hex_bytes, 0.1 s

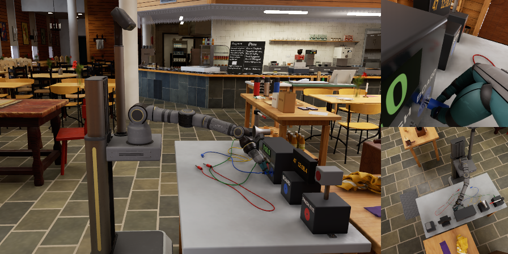R 359 539 1416, 53 85 0, 0 0 -100, 1, tips 11 30 104, 13 49 105, 6 38 53. Base. Camera 588, 0 23 97, 100 -2 0

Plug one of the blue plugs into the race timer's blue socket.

80B7FC800800800800FFF80180F7F98007F37F4800800800800800800
